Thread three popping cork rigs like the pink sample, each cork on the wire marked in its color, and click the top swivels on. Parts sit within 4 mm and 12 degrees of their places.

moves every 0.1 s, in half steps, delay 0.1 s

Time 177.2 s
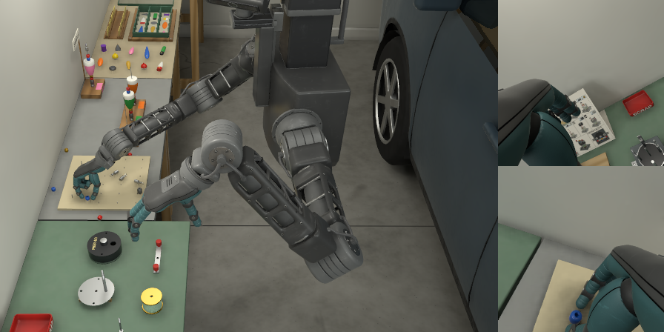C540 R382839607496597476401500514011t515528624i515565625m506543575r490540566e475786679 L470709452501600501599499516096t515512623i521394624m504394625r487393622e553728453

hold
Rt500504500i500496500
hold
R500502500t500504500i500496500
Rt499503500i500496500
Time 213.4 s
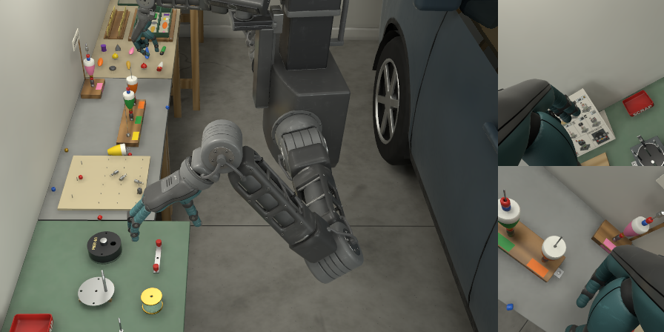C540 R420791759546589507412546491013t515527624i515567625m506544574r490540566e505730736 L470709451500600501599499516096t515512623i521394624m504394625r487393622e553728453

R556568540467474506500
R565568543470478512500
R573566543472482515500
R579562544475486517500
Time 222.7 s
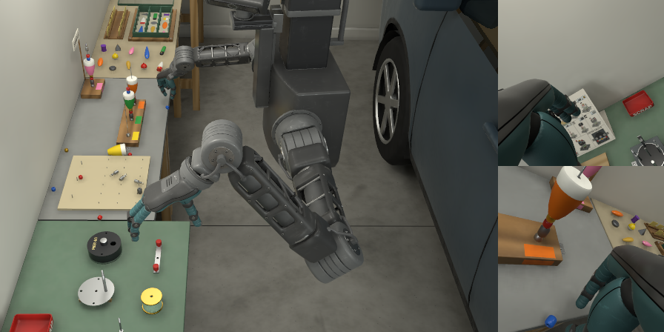C540 R434830744507600502420504559011t515528624i515566626m506543575r490540566e541766727 L470709452500600501599499516096t515512623i521394624m504394625r487393622e553727453

R494480509487462505500
R490484514488462502500
R488486514488464502500
R484490515487464505500
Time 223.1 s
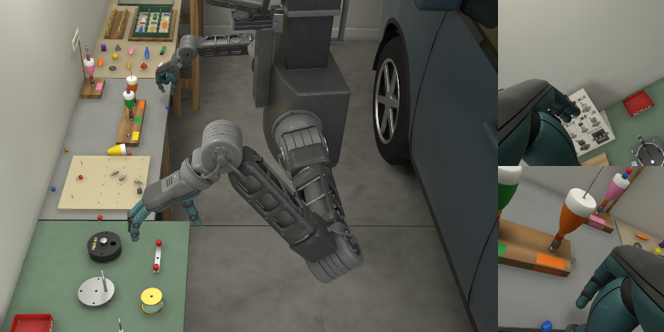C540 R433826746505600495407507535011t515528624i515566626m506543575r490540566e542760730 L470709452501600501599499516096t515512623i521394624m504394625r487393622e553727453

R487498517487462505500
R486506515487462505500
R490514512486462503500
R494518509486464503500
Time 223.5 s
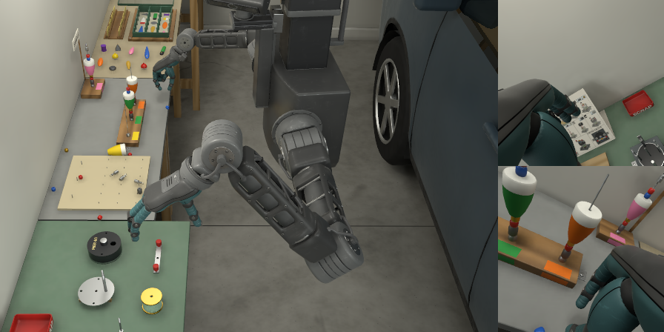C540 R430825749505599487401506509011t515528624i515566626m506543575r490540566e537758732 L470709452501600501599499516096t515512623i521394624m504394625r487393622e553727453

R497522505489464504500
R498522502489462504500
R500524500489462504500
R498518498489468504500
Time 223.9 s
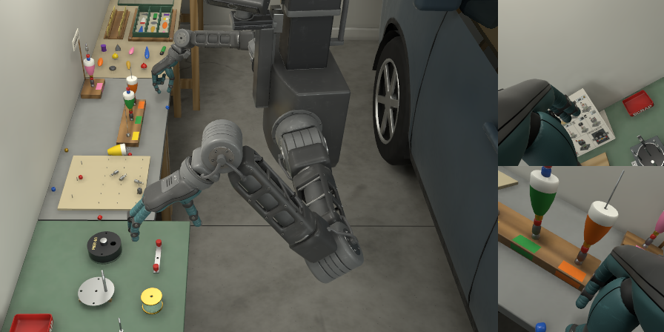C540 R429829750508598479402504482011t515528624i515566626m506543575r490540566e528762731 L470709452501600501599499516096t515512623i521394624m504394625r487393622e553727453

R499518496492476501500
R503518495496486501500
R503518493498494500500
R503512495
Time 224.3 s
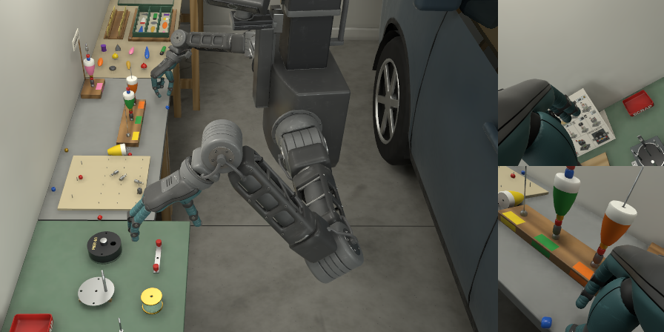C540 R429833749510596475407500464011t515528624i515566626m506543575r490540566e521765729 L470709452501600501599499516096t515512623i521394624m504394625r487393622e553727453

hold
hold
R502504489500492500500
R504510479500486500500
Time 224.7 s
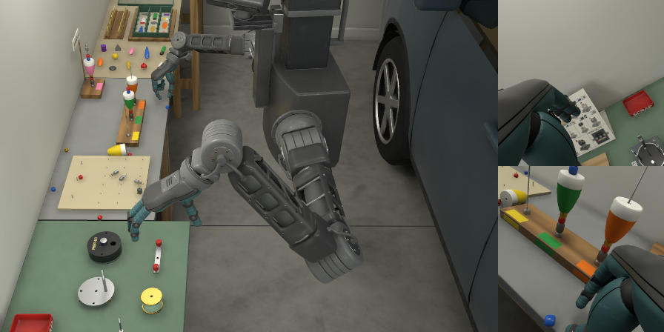C540 R430834749510596475407500464011t515528624i515566626m506543575r490540566e520765729 L470709452501600501599499516096t515512623i521394624m504394625r487393622e553727453

R509518470500476500500
R513526469500470500500
R512528479500474500500
R506524489500482500500
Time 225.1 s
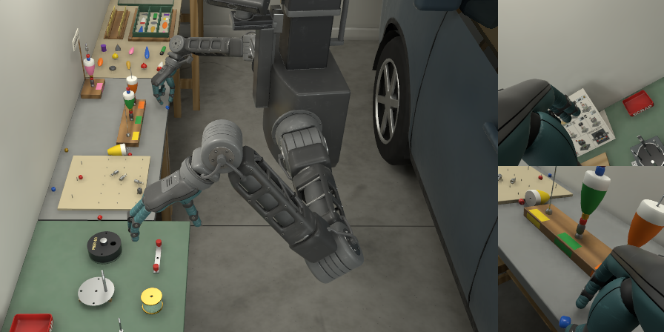C540 R431838743514596477414500449011t515528624i515566626m506543575r490540566e519767728 L470709452501600501599499516096t515512623i521394624m504394625r487393622e553727453

R503518495500488498500
R500512500
R500504500500498500500
hold
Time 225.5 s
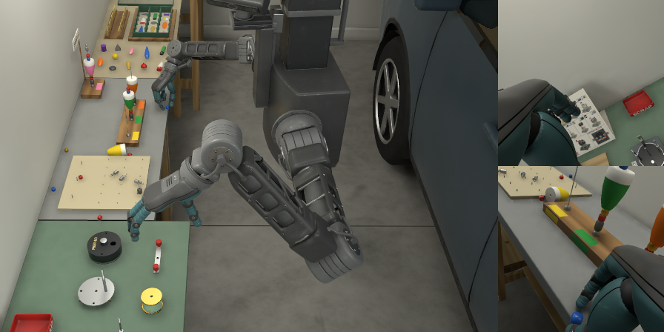C540 R432842742517596478419500441011t515528624i515565626m506543575r490540566e515769726 L470709451501600501599499516096t515512623i521394624m504394625r487393622e553727453

hold
hold
Rt500504500i500494499
Ri500494500
Rt500504500i501494500
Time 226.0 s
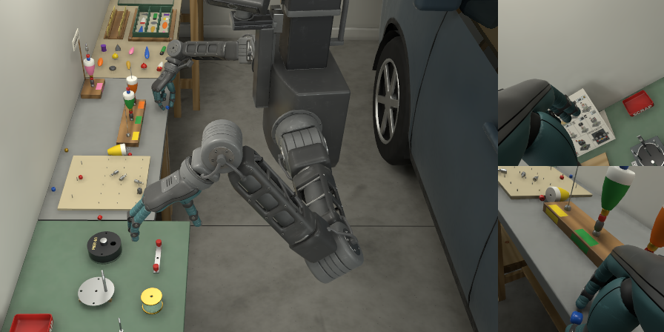C540 R432842742516596478419500441010t515529624i515564626m506543575r490540566e515769727 L470709452501600501599499516096t515512623i521394624m504394625r487393622e553727453

Rt500504500i501495500
Ri501494500
Rt500499500i500498500
Rt500502499i500496498m500500498r500500498
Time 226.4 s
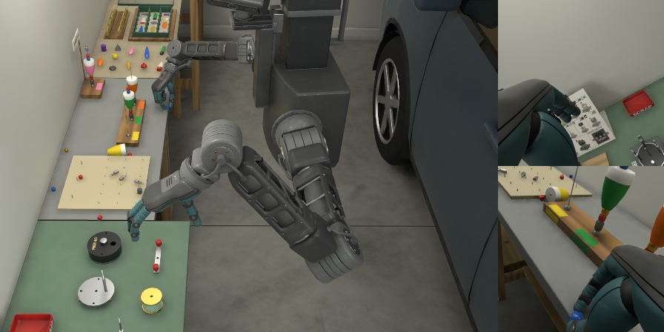C540 R432842742516596478419500441003t515533624i516558626m506544575r490540566e515769727 L470709452500600501599499516096t515512623i521394624m504394625r487393622e553727453

Rt500503499m500500497r500500497
Rt500506499i500496499m500500497r500500497
Rm500500497r500500497
hold
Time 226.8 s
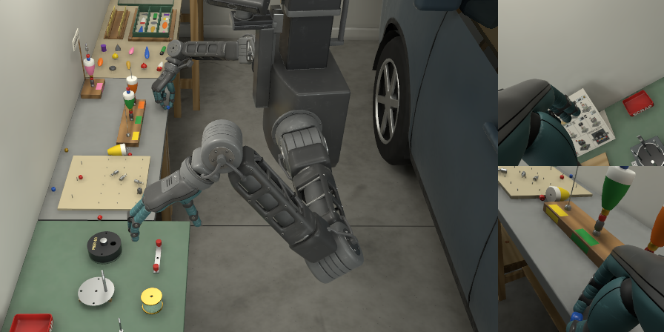C540 R433842742516596478419500441003t515532624i516557625m506544572r490540564e515769727 L470709452501600501599499516096t515512623i521394624m504394625r487393622e553727453

Ri501495499m500500498
hold
R500498500t501509498i502491497r500501499
R498490500t501513496i502487495m500500497r500501498
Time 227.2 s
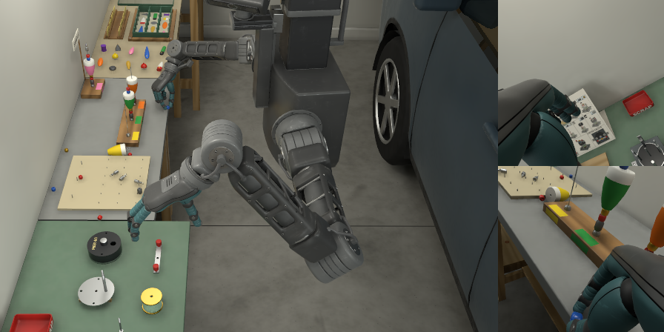C540 R432842742516596478419500441003t515533624i516557626m506544569r490540562e515769727 L470709452501600501599499516096t515512623i521394624m504394625r487393622e553727453

R496480501503500504500t501514496i502486495r500500497
R494468501508500509500t502515495m500500497r500501497e527478515
R496460499515500514500m500500497r500501497e546474518
R495454497522498520500t501508497i501492497m500500497
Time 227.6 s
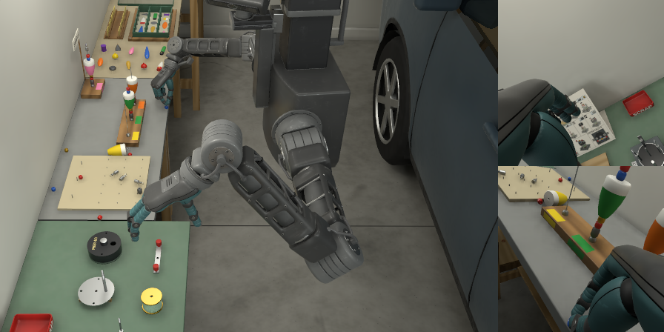C540 R432837742513598482419499441000t515539623i517550624m506544566r490542558e518767728 L470709451500600501599499516096t515512623i521394624m504394625r487393622e553727453

R495454493525498526500t500499502i500501502m500500509r500498508
R497470492515500517500t500500502
R498488498505500507500t500502501
Rt500505500i500499500
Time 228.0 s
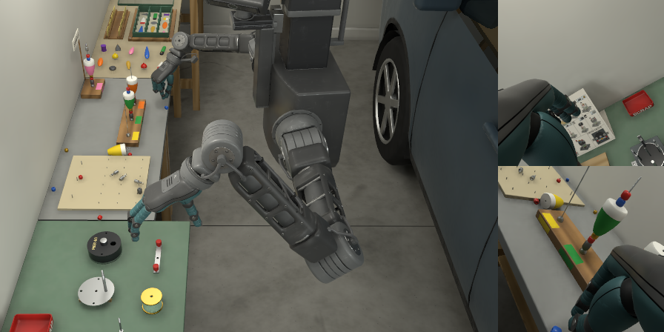C540 R430830741499600495420496440000t515538625i517551626m506544573r490540565e529764730 L471709451501600501599499516096t515512623i521394624m504394625r487393622e553727453

Rt501506498i501495498m500500499
R502502498m500500497r500501498
Rr500500497
Ri500495499m500500497r500500497
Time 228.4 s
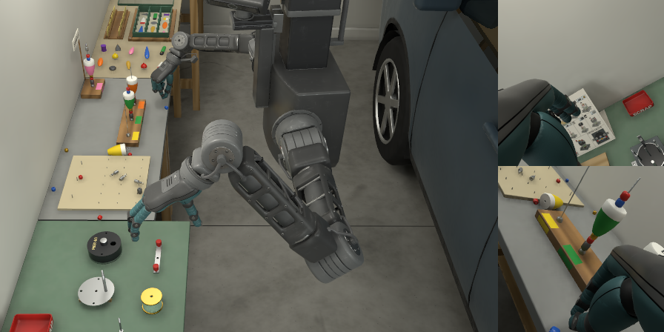C540 R430830742499600495420496440000t515540624i517551625m506544572r490541565e529764730 L470709452501600501599499516096t515512623i521394624m504394625r487393622e553727453

Rm500500497r500500497
R498500502t500503499i500498499m500500498r500500499
R495500507t500496500i499506501m500500502r500500502
R490500512497498496500t500490500i498513500m500500504r500500504
R489498518493494493500t500489500i498513500m500500504r500500504
